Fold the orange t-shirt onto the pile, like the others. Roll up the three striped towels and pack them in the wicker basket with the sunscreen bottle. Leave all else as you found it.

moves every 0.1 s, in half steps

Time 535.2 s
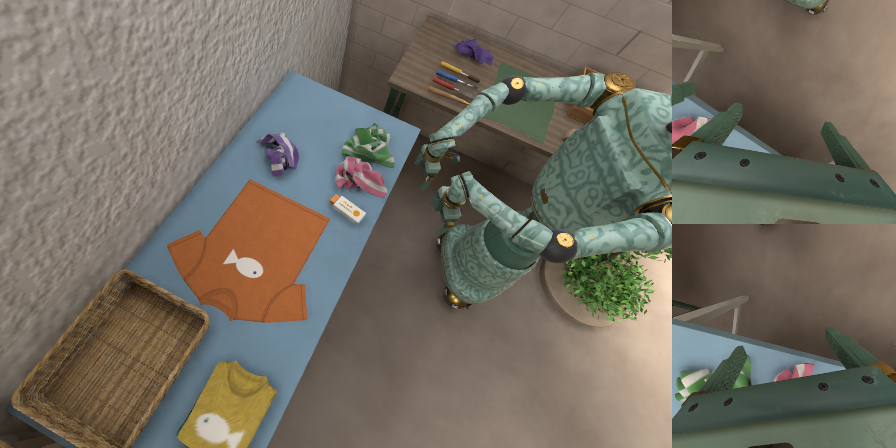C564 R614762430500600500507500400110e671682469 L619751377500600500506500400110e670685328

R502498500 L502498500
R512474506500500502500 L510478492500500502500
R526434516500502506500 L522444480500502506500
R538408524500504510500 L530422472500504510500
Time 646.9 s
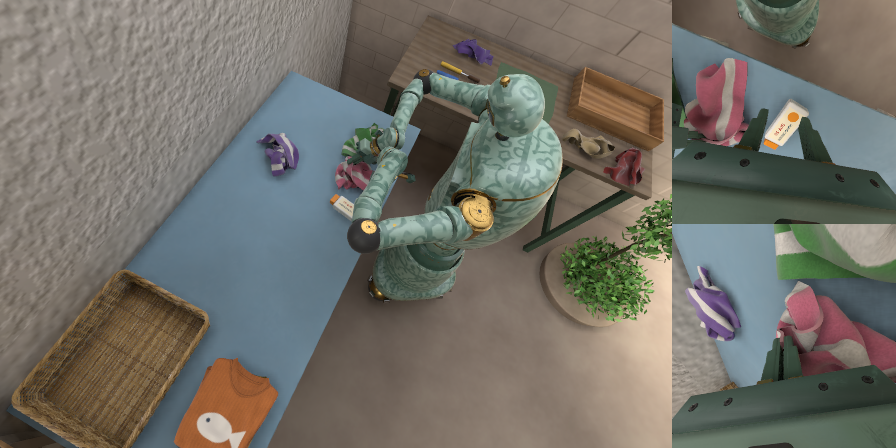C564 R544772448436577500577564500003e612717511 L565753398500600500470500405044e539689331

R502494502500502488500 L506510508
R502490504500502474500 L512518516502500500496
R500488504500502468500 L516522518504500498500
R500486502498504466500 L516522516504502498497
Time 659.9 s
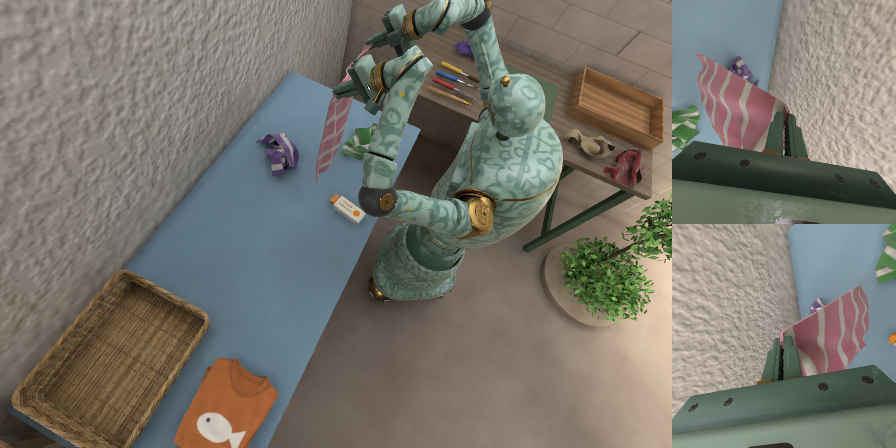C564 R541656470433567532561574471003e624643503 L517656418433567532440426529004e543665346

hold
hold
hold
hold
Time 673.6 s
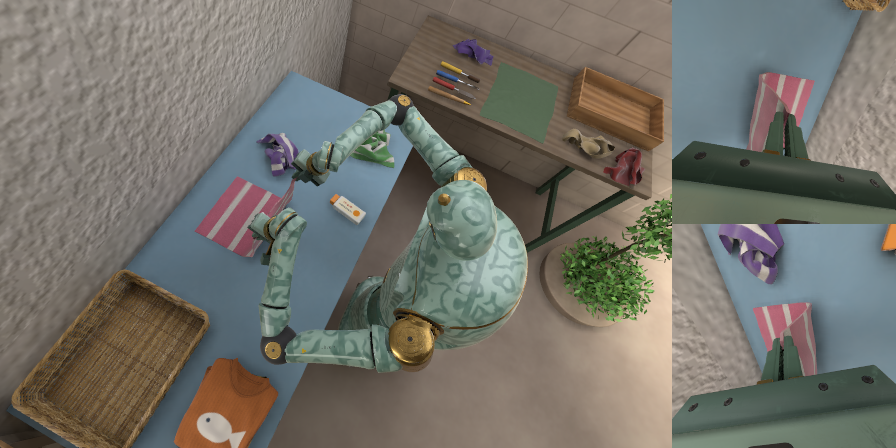C564 R492734400455587521578550463003e570685438 L466734345454586522422449537004e488714267

R542542480494500484500 L542542480492500484500
R540542482494500486500 L540542480492500486500
R538542482494500488500 L540544482492500486500
R538542482494500488500 L538542482494500488500
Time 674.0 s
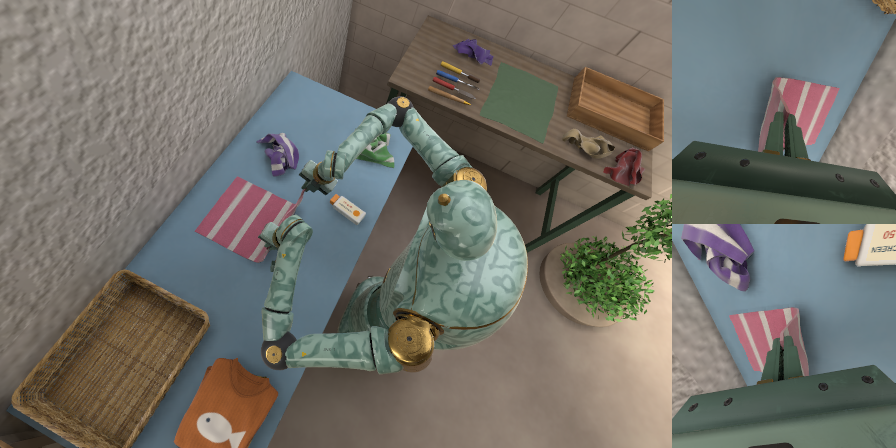C564 R501743396464592517583540461003e571688439 L475743341464592517417460540004e489716264

R538542480494500488500e502506502 L538542482494500488500
R538542480494500488500e502508502 L538540482494500486500
R540540482494500486500 L540542480494500486500
R540540482494500486500 L540542482494500488500
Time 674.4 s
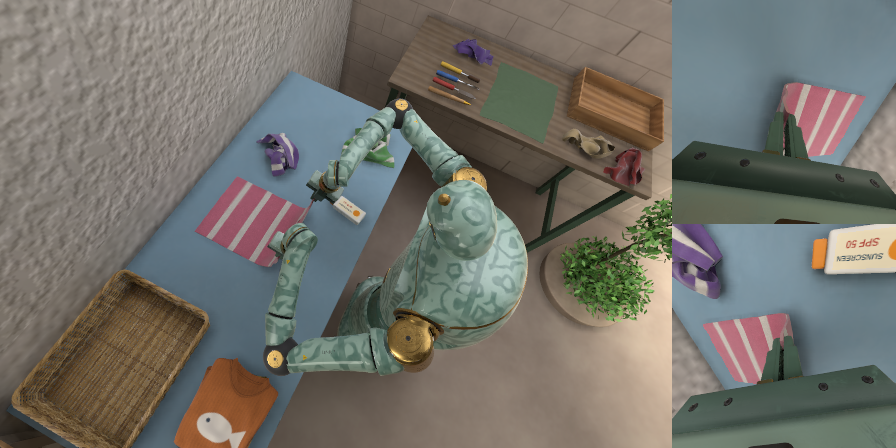C564 R509753392472595513586530459003e572690439 L483753337472595513414469541004e490719261

R540540482494500488500 L538542482494500488500
R538542482494500488500 L538540482494500488500e508524490
R538542480494500488500 L538540480494500488500e510526490
R540542480494500488500 L538540482494500488500
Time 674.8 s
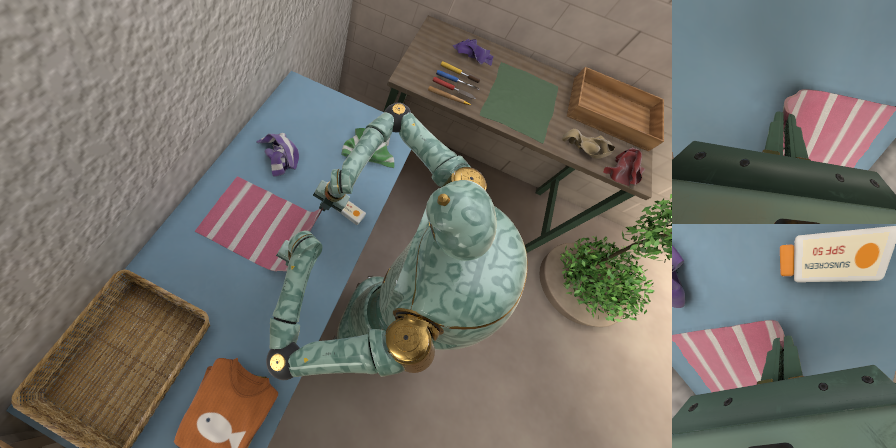C564 R517763388481598509588521458003e572695440 L491762333481598509412479542004e492724259

R538540482494500488500 L540542482494500488500
R540540482494500488500 L540542480494500488500
R540540480494500488500 L538540480494500486500
R538538482494500488500 L538540482494500486500
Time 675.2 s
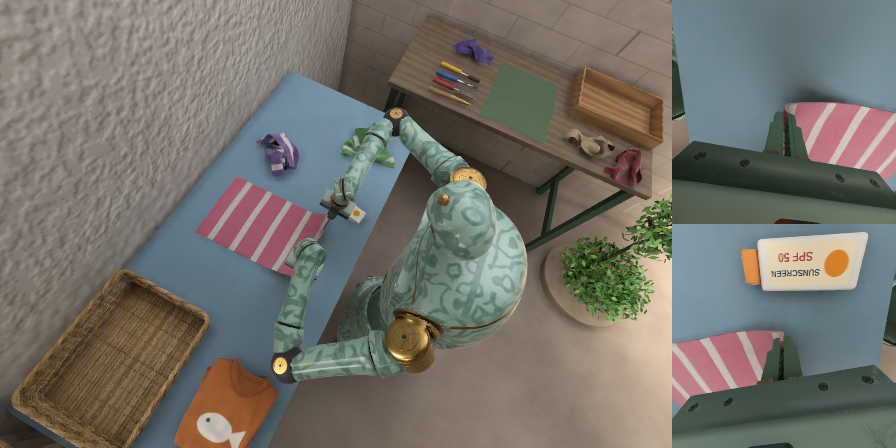C564 R525771385489599505590512457003e573700439 L499771329489599505410488543004e495728256

R530532486496500490500 L530532486496500490500
R524524488498500492500 L522522490496500494500
R520520490498500494500 L520520490496500494500
R520520490496500494500 L522520490498500494500
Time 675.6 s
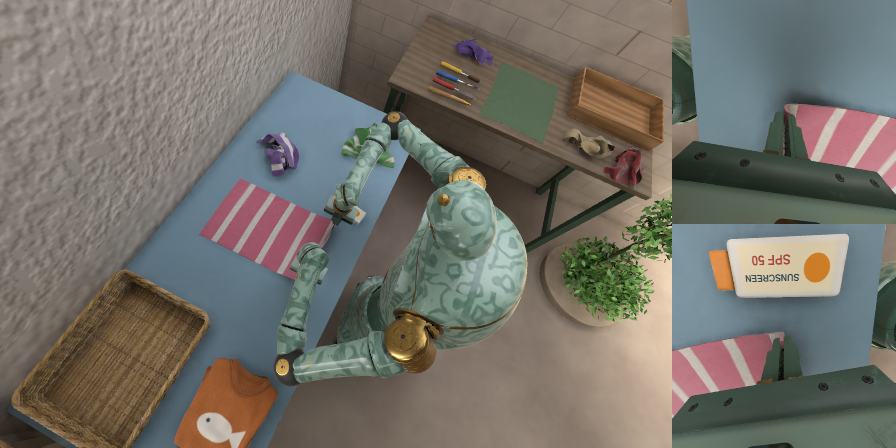C564 R531778382495600502590505457003e572704439 L505777326495600502410495543004e496731255

R520518490 L520520490498500494500
R520518490498500496500 L520520490498500494500
R520520492498500494500 L520520490498500494500
R518518492498500494500 L518518492498500494500e510516496
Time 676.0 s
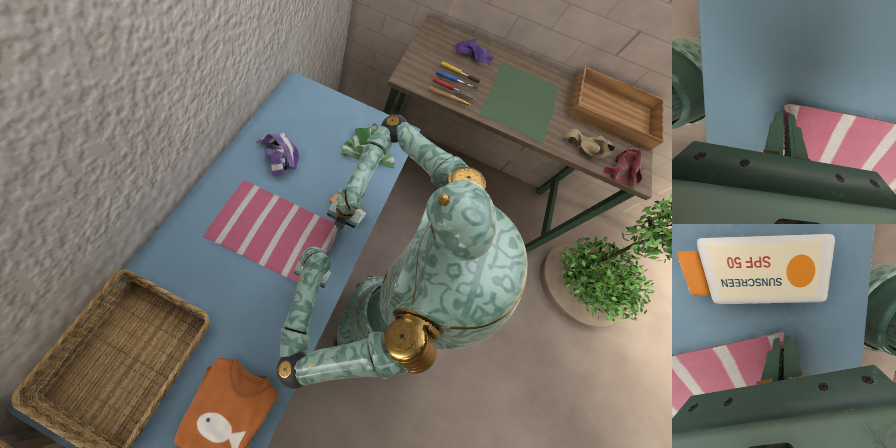C564 R535782380499600501590501457003e573707439 L509782324499600501410499543004e498734254

R512510494498500496500 L512510494498500496500e508512498
hold
hold
R502500500
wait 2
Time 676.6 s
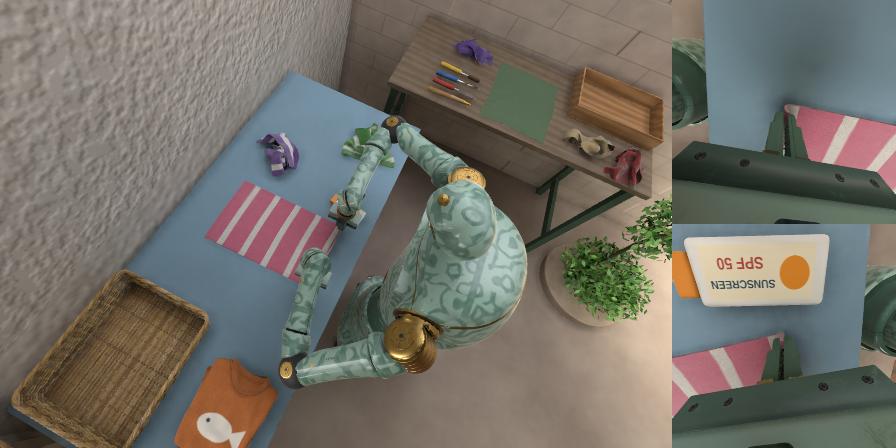C564 R536783379500600500590500457003e573708439 L510783324500600500410500543004e499736253

R500494502496500492500 L498494500496500492500
R498488504492500482500 L496488500492500482500
R496486504490500478500 L496486500490500478500
R496488502488500478500 L494488500488500478500
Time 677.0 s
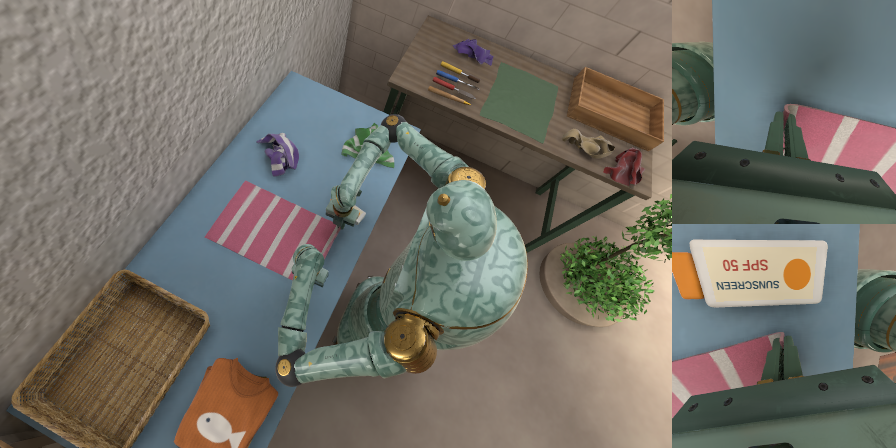C564 R536781380511599495590488457003e572706438 L509781324511599495410512542004e497733255

R492490506488500476500 L490490502486500476500
R486492508488500472500 L488492506486500472500
R484494508486500470500 L484494508486500470500
R484496508486500470500 L484494506486500470500
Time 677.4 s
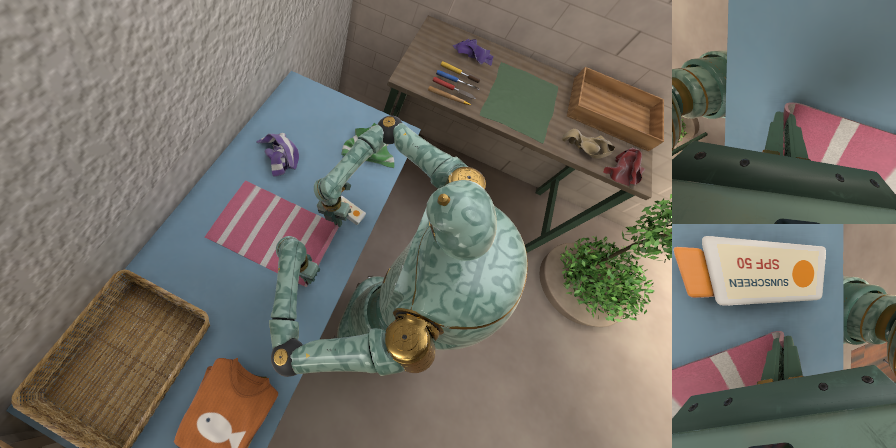C564 R533779381531594485585466460003e568706435 L507779325531594485415535540004e494729262

R486500506488500476500 L486500506488500476500
R490506506492500482500 L488506506492500482500
R490508506494500484500 L490508506492500484500
R490510506492500484500 L490508506492500484500
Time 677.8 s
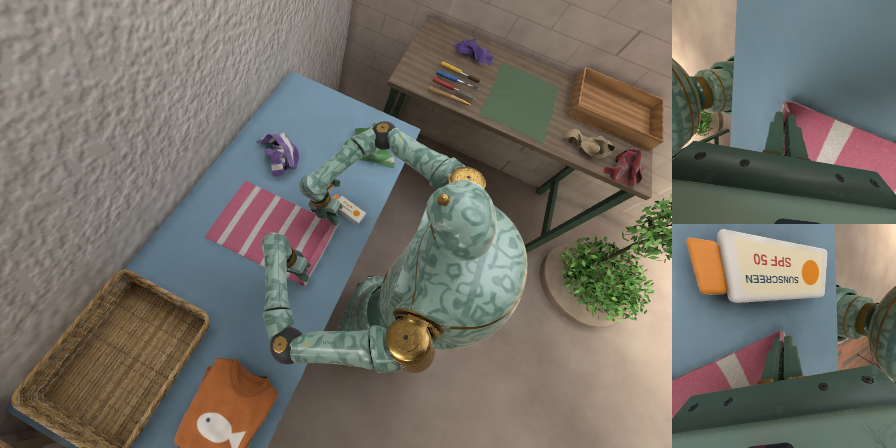C564 R530780383545586478578450463003e563708431 L504780327546586478422551537004e493727269

R490510506492500484500 L488510504492502484500
R490508506494500484500 L488508504492500486500
R494504504496500490500 L494504502496500492500
hold
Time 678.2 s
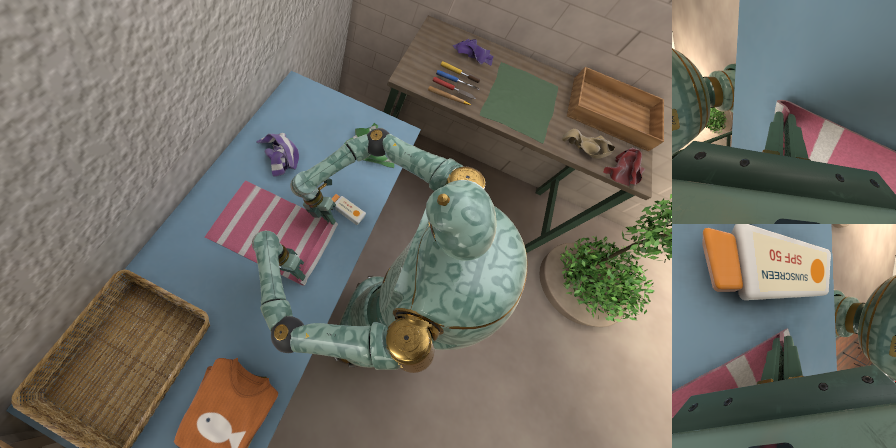C564 R528782384554580474572440466003e559711426 L501782328555580474428560534004e494727274

hold
hold
R504496498500500500512 L504496498500500500510
R506492496 L506492498
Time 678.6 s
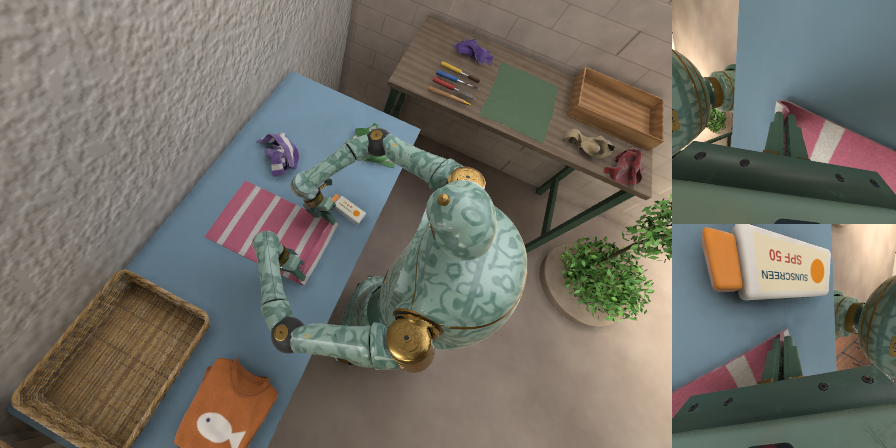C564 R528782384554580474572440466003e560711426 L501782328554580474428560534004e494727274

R500488500502500502500 L498488500500500502500
R490486504504500506500 L490486504502500506500
R486486506504500508500 L486486506504500508500
R486486508502500506500 L486484506504500506500
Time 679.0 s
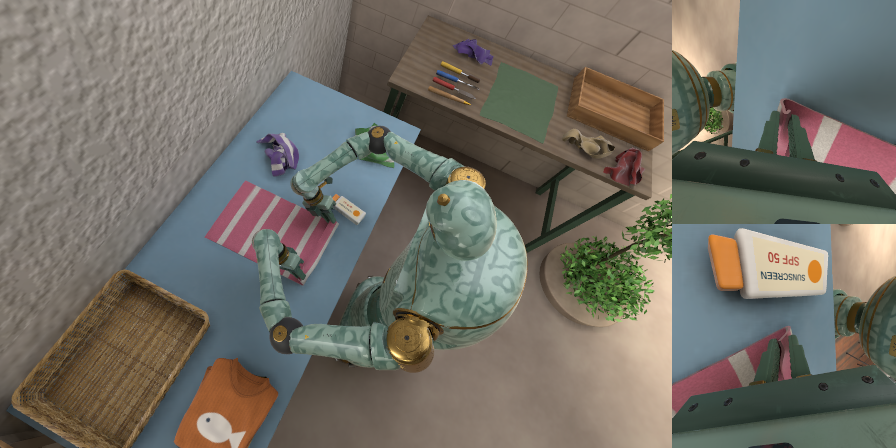C564 R527779384551582476574443465015e560708427 L500779328551582475426557535014e493725274

R486484508502500506500 L486484508504500506500
R486486504504500508503 L488486508504500508503
R492486494510500516500 L500486510508500518500e500504488
R498486486514500526500 L510484510512500526500
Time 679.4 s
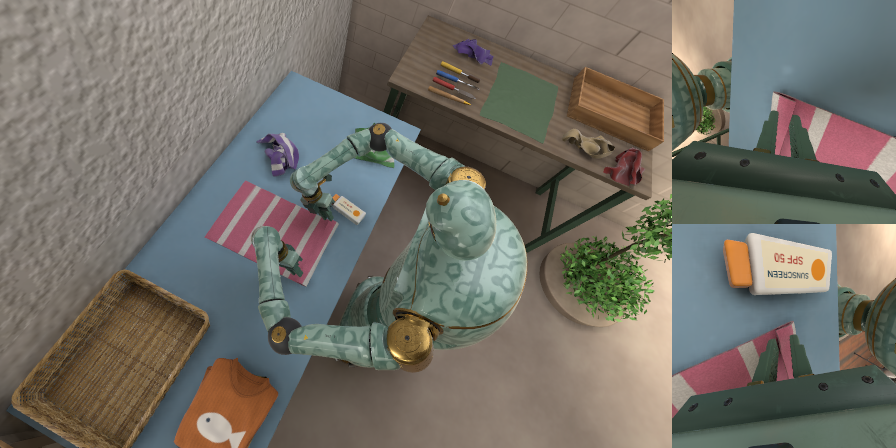C564 R524776385545587479579451463018e560705428 L498776330544587479421549538017e492724272

R502484480514500530500 L516484512514500528500
R500484480514500530504 L516486512514500530505
R498484480514500530500 L516484512514500530500
R500486478512500530500 L516486512514500528500
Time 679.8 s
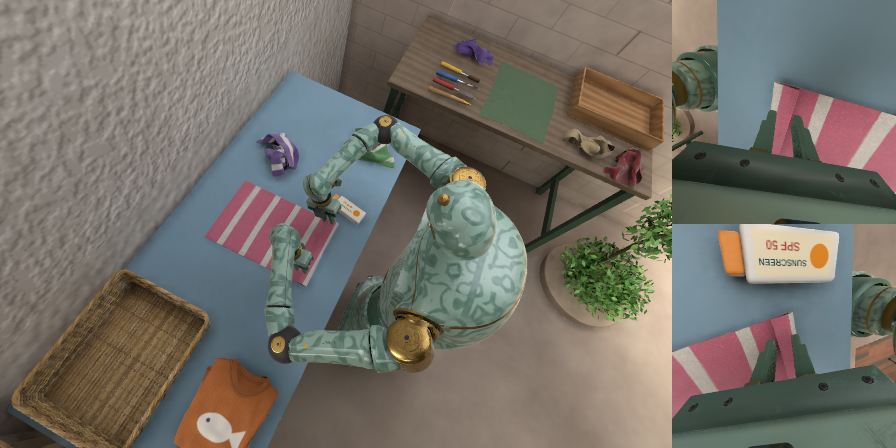C564 R523773381523597490587475458022e564701433 L501773333523597489413525542022e492724268

R504496478512500528500 L520498512514500528500
R508510476514500526500 L526510510514500528500
R508514472514500528500 L528514510514500526500e514530494
R508512472512500528500 L526514510512500526500e516530498
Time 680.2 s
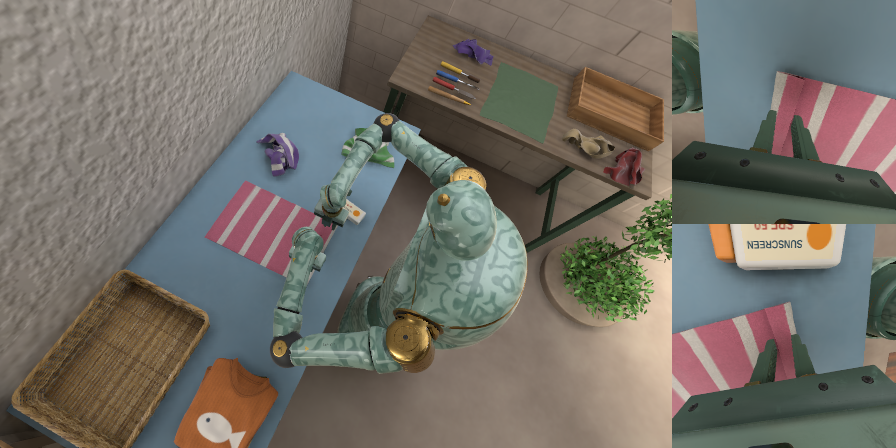C564 R524774375501600500590499457022e564700433 L506774336501600499410502543022e494729266

R510512472512500526500 L526512510512500526500
R510512474512500524500 L526510510512500524500
R506506484506498516500 L516508506508500516500
hold
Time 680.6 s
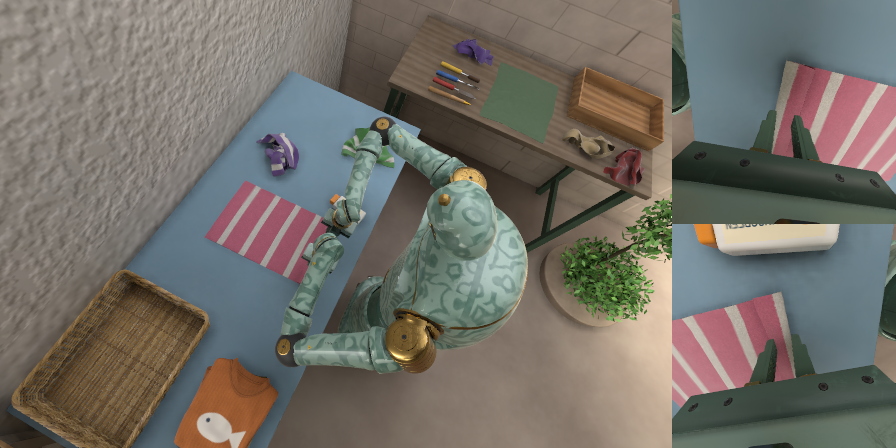C564 R526777370484598507589517458022e562702431 L511777337484599507411483542022e497733266

R500500500500500500500
hold
hold
hold
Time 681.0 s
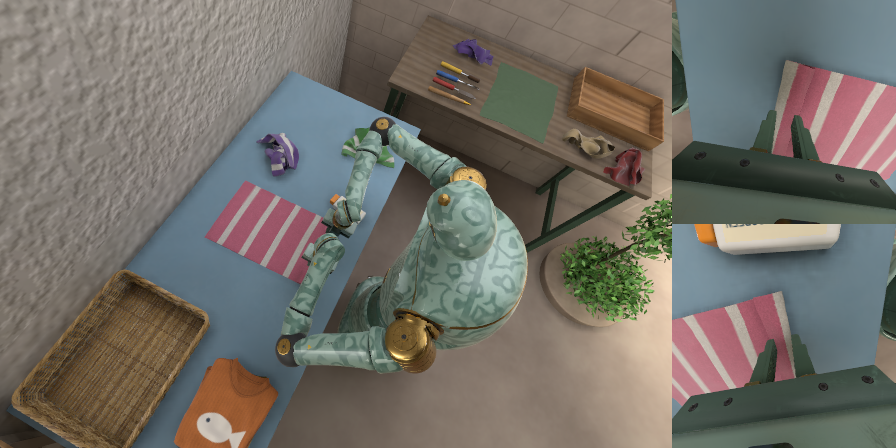C564 R526777370484598507589517458022e562702430 L511777338484598507411483542022e497733266

R500506500 L500506498
R500514498 L500514498
R500516496 L500518498
R500516496 L500518498
